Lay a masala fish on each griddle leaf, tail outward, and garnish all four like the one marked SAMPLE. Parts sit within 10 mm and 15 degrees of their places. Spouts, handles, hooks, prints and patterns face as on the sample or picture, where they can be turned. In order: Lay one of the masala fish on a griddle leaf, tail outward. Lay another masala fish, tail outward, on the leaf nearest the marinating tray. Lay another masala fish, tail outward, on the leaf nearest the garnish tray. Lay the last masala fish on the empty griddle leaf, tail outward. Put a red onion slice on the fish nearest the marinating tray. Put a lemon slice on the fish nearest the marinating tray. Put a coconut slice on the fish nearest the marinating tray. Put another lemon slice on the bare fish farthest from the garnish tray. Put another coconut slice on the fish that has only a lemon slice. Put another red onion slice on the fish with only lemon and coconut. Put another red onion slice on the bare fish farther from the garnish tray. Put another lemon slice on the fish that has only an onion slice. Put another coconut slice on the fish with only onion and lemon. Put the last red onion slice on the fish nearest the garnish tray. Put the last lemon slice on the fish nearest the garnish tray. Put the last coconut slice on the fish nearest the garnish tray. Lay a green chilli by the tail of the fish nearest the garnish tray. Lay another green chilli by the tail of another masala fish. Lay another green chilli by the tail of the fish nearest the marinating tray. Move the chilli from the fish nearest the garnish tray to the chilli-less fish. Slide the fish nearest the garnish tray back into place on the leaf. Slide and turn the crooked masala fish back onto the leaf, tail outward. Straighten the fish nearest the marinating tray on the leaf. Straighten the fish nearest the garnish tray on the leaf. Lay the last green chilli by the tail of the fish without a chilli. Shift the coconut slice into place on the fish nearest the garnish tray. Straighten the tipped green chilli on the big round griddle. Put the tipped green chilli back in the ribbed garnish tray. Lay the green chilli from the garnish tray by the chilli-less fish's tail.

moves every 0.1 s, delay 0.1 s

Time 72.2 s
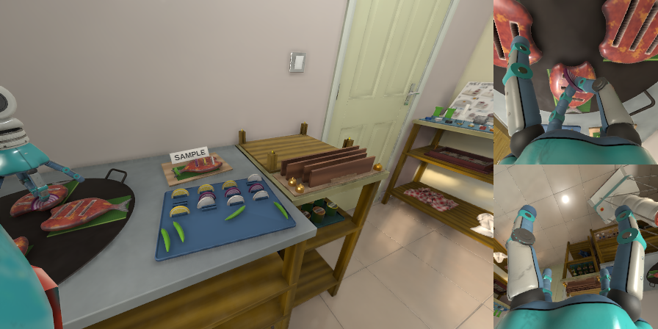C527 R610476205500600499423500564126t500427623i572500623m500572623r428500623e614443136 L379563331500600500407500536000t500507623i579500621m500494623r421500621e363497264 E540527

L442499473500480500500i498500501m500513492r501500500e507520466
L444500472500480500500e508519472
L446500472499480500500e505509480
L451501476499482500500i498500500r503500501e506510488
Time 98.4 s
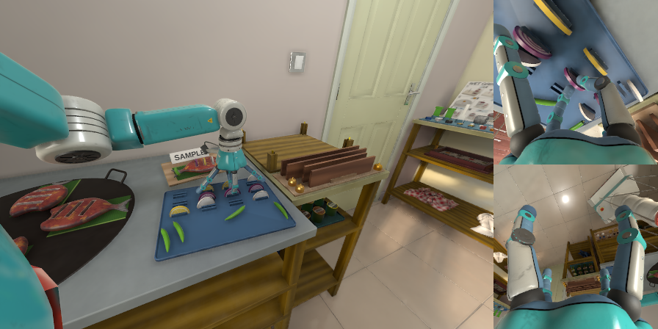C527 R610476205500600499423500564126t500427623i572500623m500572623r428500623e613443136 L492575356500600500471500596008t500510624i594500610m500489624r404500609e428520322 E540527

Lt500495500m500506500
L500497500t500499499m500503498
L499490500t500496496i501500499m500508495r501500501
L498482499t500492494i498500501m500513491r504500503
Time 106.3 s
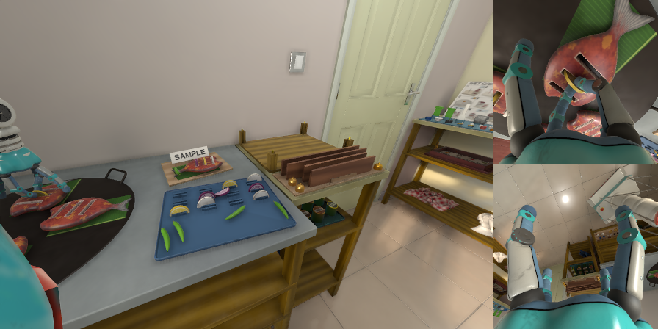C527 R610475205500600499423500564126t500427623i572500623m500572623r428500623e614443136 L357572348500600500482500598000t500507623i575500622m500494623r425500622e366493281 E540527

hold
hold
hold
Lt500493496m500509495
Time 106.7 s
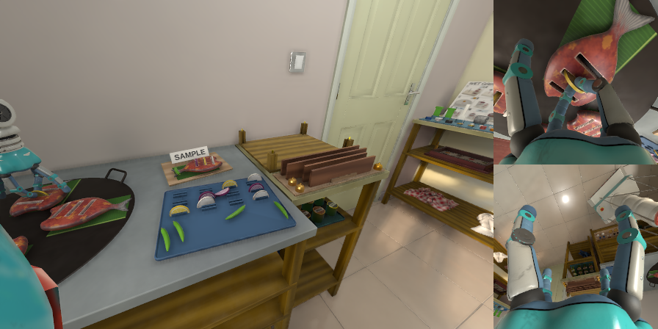C527 R610475205500600499423500564126t500427623i572500623m500572623r428500623e614443136 L357572348500600500482500598000t500507623i575500622m500494623r425500622e366493281 E540527

L500498500t500498499m500503499
Lt500501500m500499500
L500496500t500502500m500498500
L500488500t500503500m500497500
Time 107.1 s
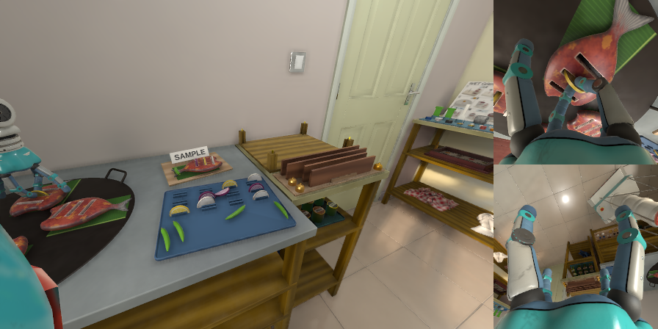C527 R610475205500600499423500564126t500427623i572500623m500572623r428500623e614443136 L357572348500600500482500598002t500508623i575500622m500492624r425500622e366493281 E540527

L503480500t500504500m500496500
L518478499500499500500t500507500i510500495m500493500r490500495
L534481499500497500500i512500494r488500494
L549489499500496500500i514500491r488500493e499497499
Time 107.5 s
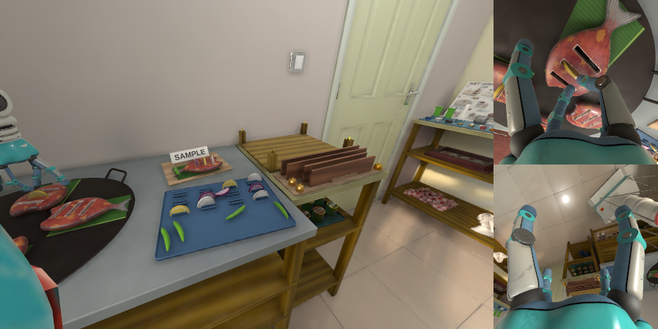C527 R610475205500600499423500564126t500427623i572500623m500572623r428500623e614443137 L361565348500600500481500598010t500512623i577500621m500489623r424500621e364489280 E540527

L558496498500496500500i513500491r489500492e502503504
L562499498500495500500i508500494r490500493e504505509
L562499498500495500500i507500495r492500494
L561499498500495499500r495500496
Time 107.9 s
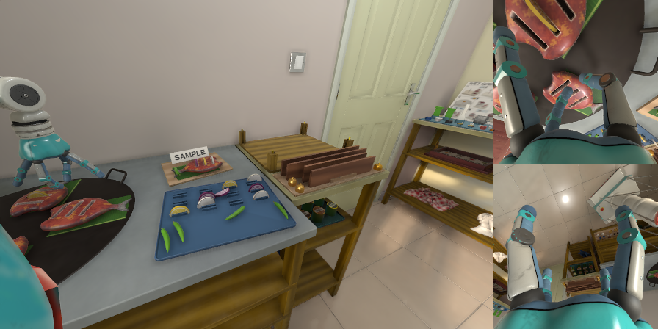C527 R610475205500600499423500564126t500427623i572500623m500572623r428500623e614443136 L385562347500600500475500597018t500516623i593500612m500484624r409500613e365489281 E540527

L561499499500495499500i502500498
L562499498500495500500
L562499498500495500500i502500498r499500499
L561499498500495499500e522519528
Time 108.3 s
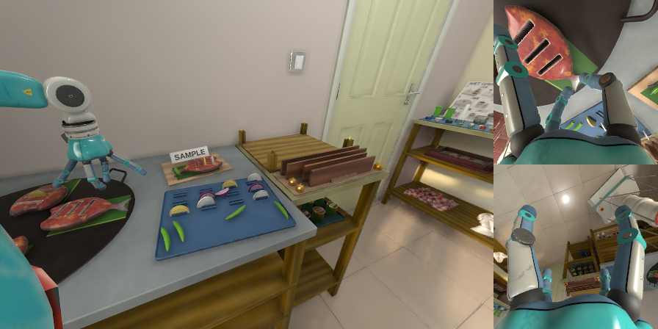C527 R610475205500600499423500564126t500427623i572500623m500572623r428500623e614443136 L413562346499600500468499595019t500516623i594500610m500484624r405500609e370492291 E540527

L561499498500495499500i503500497e527524529
L561499498500495499500e532526529
L561499498500495499500e538528529
L562499498500495500500e542529527
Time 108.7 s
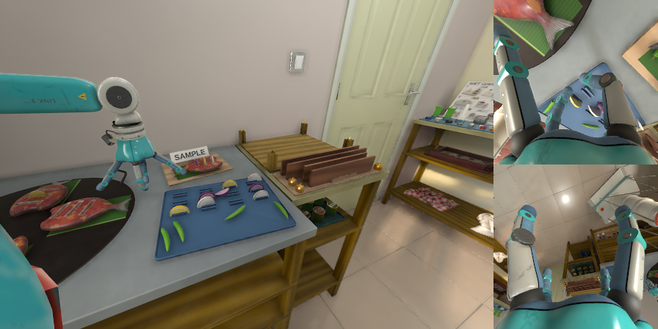C527 R610475205500600499423500564126t500427623i572500623m500572623r428500623e613443136 L443563345500600500460500592019t500516623i594500610m500484624r404500608e385505307 E540527

L561499498500495500500i503500497
L553502499500496499500
L542506499500497499500
L525508499500498499500
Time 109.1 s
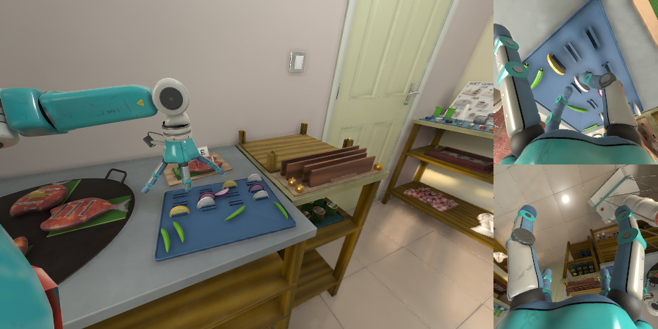C527 R610476205500600499423500564126t500427623i572500623m500572623r428500623e613443136 L466563345500600500455500589019t500516623i594500610m500484624r404500608e400513314 E540527

L511509499500498500500
L503506499
hold
hold
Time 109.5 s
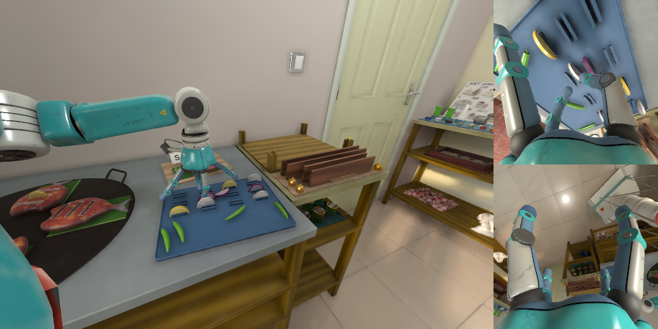C527 R610476205500600499423500564126t500427623i572500623m500572623r428500623e613443136 L473567344499600500452500588019t500516623i594500610m500484624r404500608e407517316 E540527

hold
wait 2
L499506500500501499500t500499500i502500498m500504499
L499512500t500495498i501500499m500509496r502500502
L500513499500501500500t500499500i502500498m500503499r500500501
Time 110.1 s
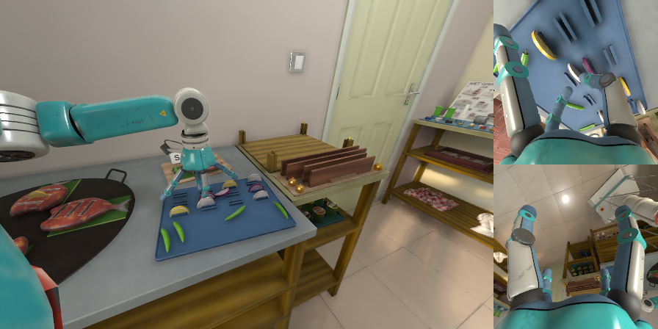C527 R610476205500600499423500564126t500427623i572500623m500572623r428500623e613443136 L473569344500600500453500588017t500516623i594500610m500486623r404500608e406518315 E540527

L500511499t500496498i501500499m500506497r502500502
L500507500t500501501i503500498m500498501r500500499
L499504500t500497499i502500498m500504499r501500500
L499503500t500495498i499500501m500507497r502500502
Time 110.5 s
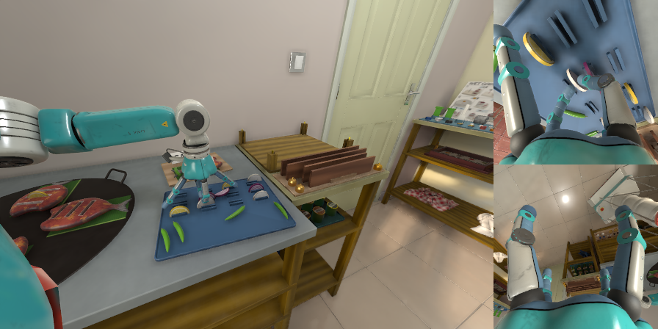C527 R610476205500600499423500564126t500427623i572500623m500572623r428500623e613443136 L473574344500600500454500589010t500513622i594500611m500490621r406500611e407519314 E540527

L500503499t500500501i502500498m500497502r497500497
Lr497500497
Lm500493503
Li502500498r498500498
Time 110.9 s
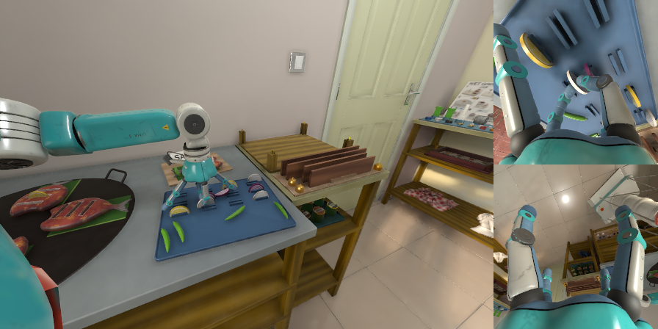C527 R610476205500600499423500564126t500427623i572500623m500572623r428500623e613443136 L473575344500600500454500589010t500512623i594500610m500489623r408500612e407520314 E540527

Li503500497r496500496
hold
hold
Lt500496500i502500498m500504500
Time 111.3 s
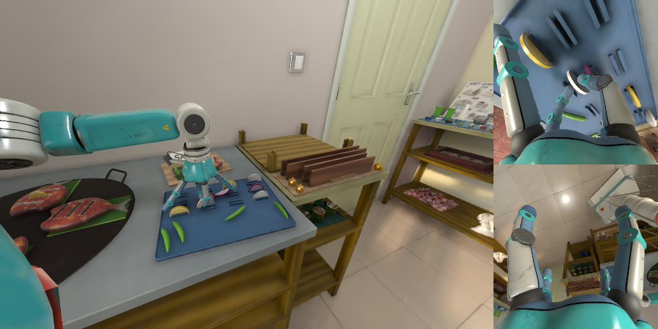C527 R610476205500600499423500564126t500427623i572500623m500572623r428500623e613443136 L473575344500600500454500589013t500513623i594500610m500487623r408500612e407520314 E540527

Lt500495500m500505500
Lt500495500m500505500
L499497500t500495500m500506500
L499490500t500495500m500506500
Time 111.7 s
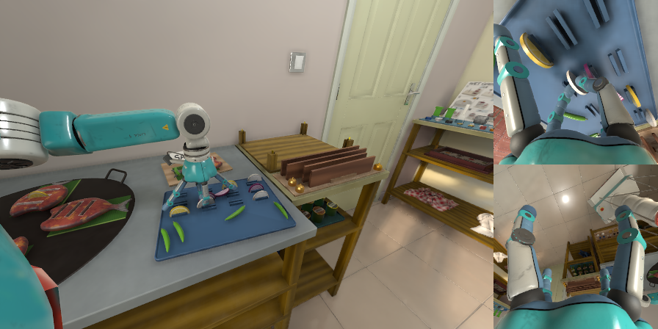C527 R610476205500600499423500564126t500427623i572500623m500572623r428500623e613443136 L473575344500600500454500589004t500508623i594500611m500491624r408500612e407520314 E540527

L498482500t500497499m500503499
L492475501t500496497i502500498m500507495r497500497
L481472502500501500500t500493495i499500500m500512492r499500499
L464480504500503500500t500491494i496500503m500515491r502500502
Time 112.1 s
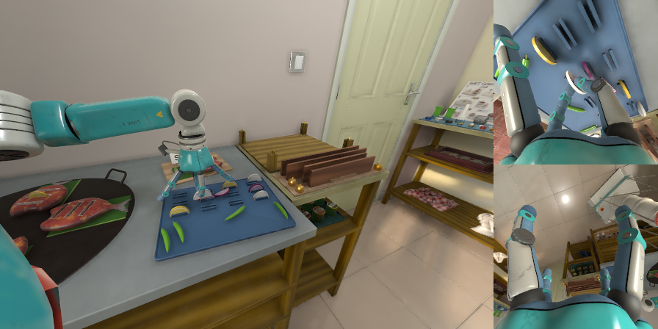C527 R610476205500600499423500564126t500427623i572500623m500572623r428500623e613443136 L470567345500600500454500589001t500507623i594500611m500492624r408500612e405516315 E540527

L450490507500504500500i495500504m500513492r504500503
L443496506500504500500i496500503m500513492r504500503e460477480
L442498505500505500500i498500502r504500503
L443499502500505500500i498500501r504500503
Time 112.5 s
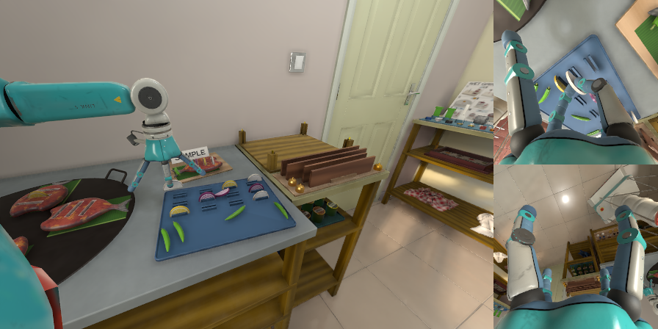C527 R610476205500600499423500564126t500427623i572500623m500572623r428500623e614443136 L445563348500600500460500592000t500506623i586500617m500493623r413500616e385504307 E540527

L444499500500504500500
L443499498500504501500
L442499497500504501500i497500502e475481471
L443499495500504500500i495500503
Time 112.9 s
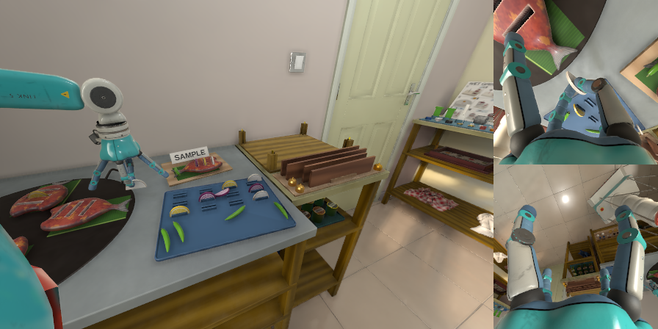C527 R610476205500600499423500564126t500427623i572500623m500572623r428500623e614443136 L420563348500600500466500594000t500506623i584500618m500493623r416500618e372493296 E540527

L443499494500504500500
L443499494500505501500i498500501
L443500493500505501500
L443500493500504500500i499500500
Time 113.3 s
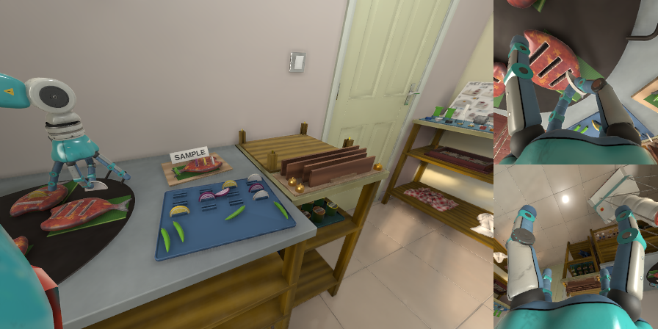C527 R610475205500600499423500564126t500427623i572500623m500572623r428500623e614443136 L398563345500600500472500596000t500506623i580500620m500493623r416500618e366488286 E540527

L443499493500504500500
L443499493500504501500i498500501
L445500494500504501500i497500501
L453502494500504500500
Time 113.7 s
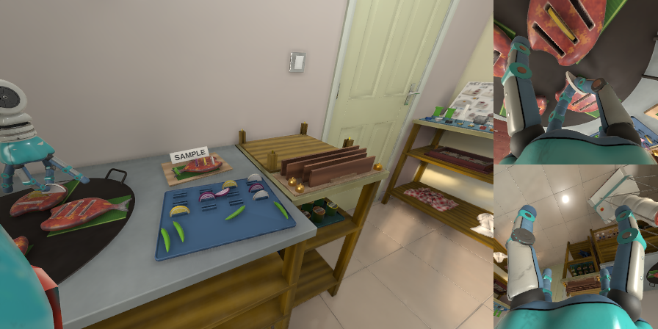C527 R610475205500600499423500564126t500427623i572500623m500572623r428500623e614443137 L369563342500600500478500598000t500506623i579500621m500493623r416500618e362486275 E540527

L462504495500503500500
L475507497500502500500i498500501
L488508499500502500500
L496505500
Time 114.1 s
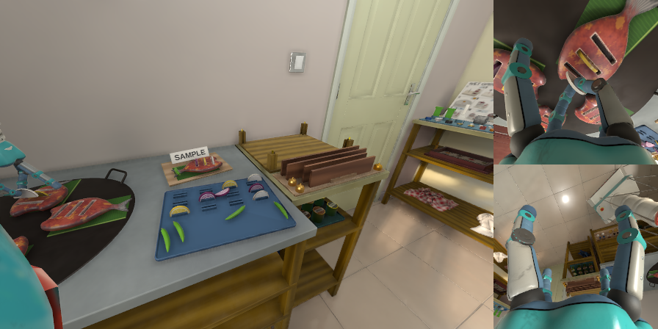C527 R610475205500600499423500564126t500427623i572500623m500572623r428500623e614443136 L358566341501600500482500598000t500506623i576500622m500493623r416500618e362487273 E540527

L499501500500500501500
hold
hold
L500500500
L500502500
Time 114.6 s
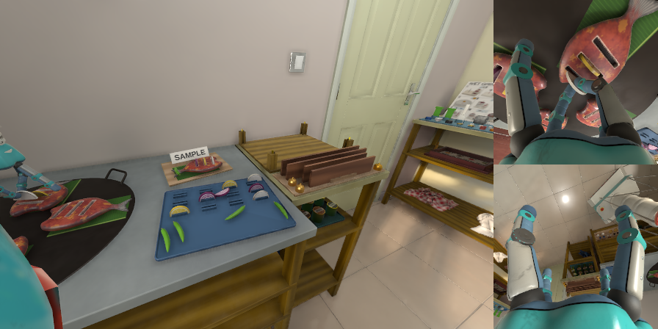C527 R610475205500600499423500564126t500427623i572500623m500572623r428500623e614443136 L357567341500600500482500598000t500506623i575500622m500493623r416500618e362488274 E540527

L500504500
L500504500
L500504500
L500505500
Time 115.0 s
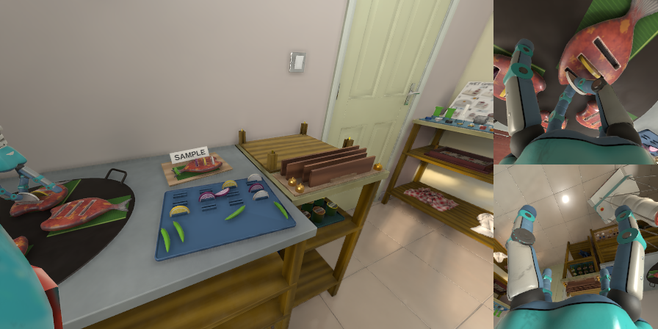C527 R610475205500600499423500564126t500427623i572500623m500572623r428500623e614443136 L357569341500600500482500598000t500506623i575500622m500493623r416500618e363489274 E540527

L500505500
L500504500
L500504499
L500503499
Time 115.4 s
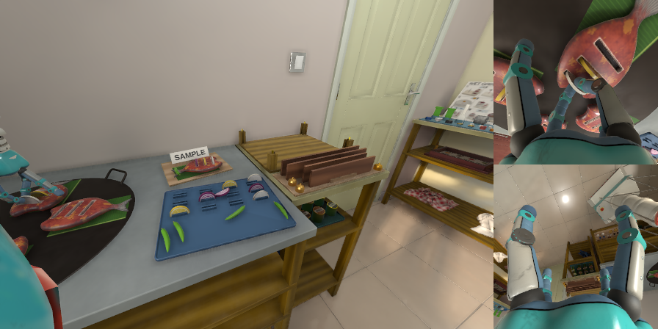C527 R610475205500600499423500564126t500427623i572500623m500572623r428500623e614443136 L357571341500600500482500598000t500506623i575500622m500493623r416500618e363490274 E540527

hold
L500499500
hold
Lm500511494
Lt500496498m500505497
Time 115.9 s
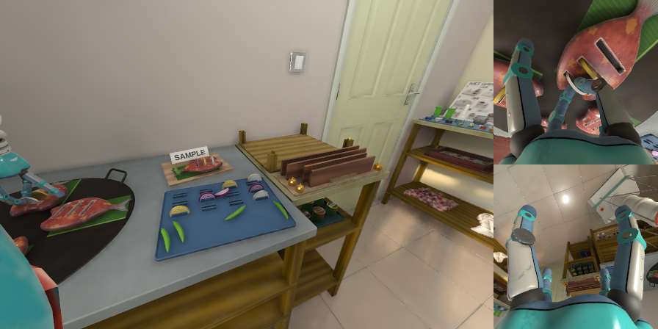C527 R610475205500600499423500564126t500427623i572500623m500572623r428500623e614443136 L357572341500600500482500598000t500506623i575500622m500493623r416500618e363491274 E540527

L500498500t500501500m500499500
Lt500502500m500498500
L500497500t500503500m500498500
L500491500t500504500m500497500
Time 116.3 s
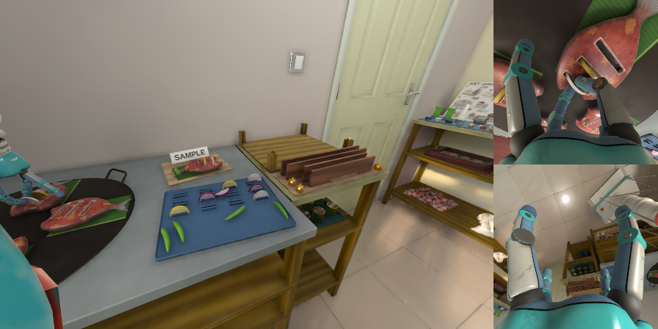C527 R610475205500600499423500564126t500427623i572500623m500572623r428500623e614443136 L358572341500600500482500598004t500508623i575500622m500491623r416500618e363490274 E540527

L501482500t500507500i508500496m500493500r496500497
L513478501i512500494r492500494
L530480503500499500500t500505500i512500493r494500495
L545487506500497500500i511500493e501498506
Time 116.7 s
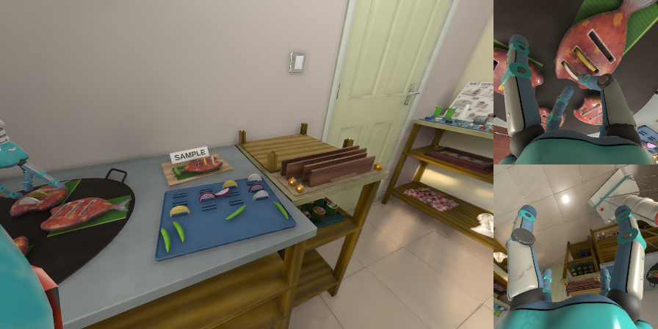C527 R610475205500600499423500564126t500427623i572500623m500572623r428500623e614443137 L364563342500600500481500598017t500515623i585500617m500485623r412500615e362485274 E540527

L556495508500497500500i508500494r492500493
L561499508499497499500i508500493r491500493
L562499508500497499500
L562499508500497500500
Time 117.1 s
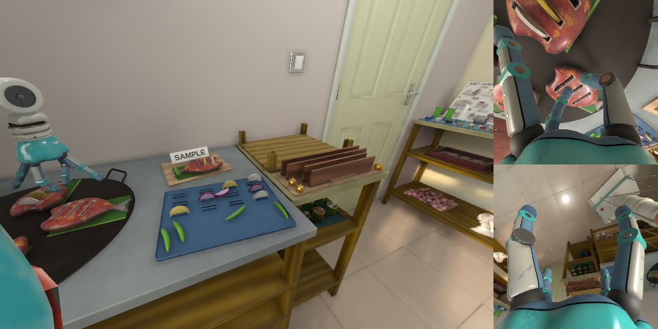C527 R610476205500600499423500564126t500427623i572500623m500572623r428500623e614443136 L386563345500600500477500597019t500516623i592500612m500484623r408500613e363486279 E540527

L562499507500497500500i504500496r497500497
L561499508500497499500r498500498
L561499508500497499500r498500498
L561498508500497500500r498500498
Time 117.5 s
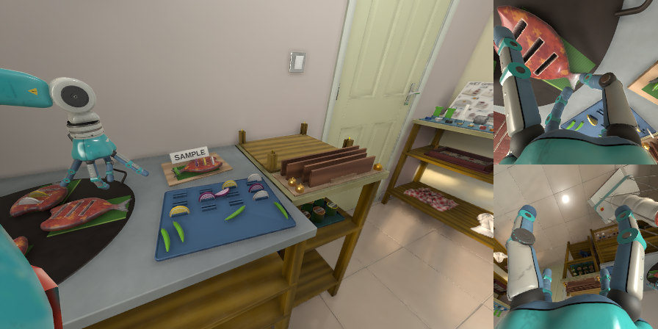C527 R610476205500600499423500564126t500427623i572500623m500572623r428500623e613443136 L414563348500600500473500596019t500516623i592500612m500484623r406500611e369489292 E540527

L561498507500497500500e529524533
L562499507500497499500
L562499508500497499500
L562498509500497499500r498500498
